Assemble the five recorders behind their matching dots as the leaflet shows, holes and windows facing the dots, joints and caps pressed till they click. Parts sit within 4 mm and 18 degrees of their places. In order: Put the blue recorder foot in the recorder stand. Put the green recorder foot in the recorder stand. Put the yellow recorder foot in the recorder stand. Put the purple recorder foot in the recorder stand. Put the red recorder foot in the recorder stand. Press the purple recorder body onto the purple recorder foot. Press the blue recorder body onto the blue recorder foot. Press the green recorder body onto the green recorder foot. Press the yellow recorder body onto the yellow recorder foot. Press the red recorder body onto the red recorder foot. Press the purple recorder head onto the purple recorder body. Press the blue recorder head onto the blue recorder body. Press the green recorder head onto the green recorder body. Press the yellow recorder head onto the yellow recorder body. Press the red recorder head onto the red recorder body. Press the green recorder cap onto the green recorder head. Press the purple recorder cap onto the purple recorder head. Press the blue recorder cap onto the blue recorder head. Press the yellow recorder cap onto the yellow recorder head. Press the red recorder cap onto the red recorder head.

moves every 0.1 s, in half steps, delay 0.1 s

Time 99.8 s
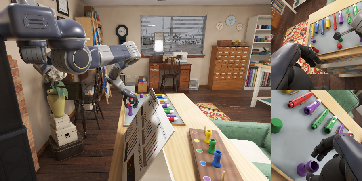C516 R492605513500600500599500515032t515522625i524570625m507569626r490540566l479539559e493512448 L428539535500600500410500457050t515485624i524421625m506421625r490460566l478461559e344537528

R500502497t499505500i500495500m500494500
R500502497t499505500i500495500m500494500
Rt499500500i500495500m500499500
Rm500499499
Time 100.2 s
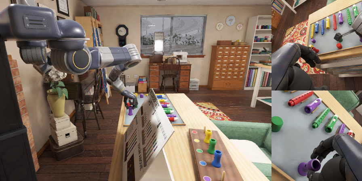C516 R492606513500600500599500515021t515527625i524564626m507563626r490540566l479539559e494514448 L428539535500600500410500457050t515485624i524421625m506421625r490460566l478461559e344537528

Rt501509498i500497499m500495498r500500499
R500498497t502516496i499496498m499492497r500500497l500500498
R500496497
R500490497i499495498r500500497l501500497
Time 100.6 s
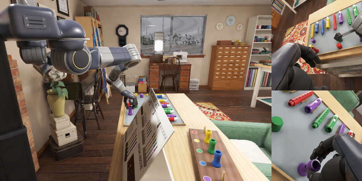C516 R492606513500600500599500515019t515527625i524562625m507562626r490540565l479539559e494514448 L428539535500600500410500457050t515485624i524421625m506421625r490460566l478461559e344537528

R500482497i499494498r500500497
R500468497l501501498
R500452497r500500497l500500498
R502440496e509460492
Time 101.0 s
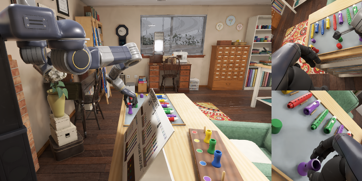C516 R492602513500600500599500515019t515528624i524562625m506562626r490540561l479539555e495512447 L428539535500600500410500457050t515485624i524421625m506421625r490460566l478461559e344537528

R500436497t500513496r500501497l500500498
R500446497500498500500
R500462497
R500480497t501513497r500501498l500501498
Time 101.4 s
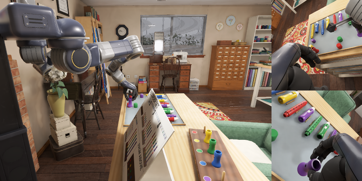C516 R492589513500600500599500516019t515528624i524562625m506562626r490541558l479540553e497504445 L428539535500600500410500457050t515485624i524421625m506421625r490460566l478461559e344537527

hold
hold
R513488482r499502499l500501499
R532476464499500501500e527478471
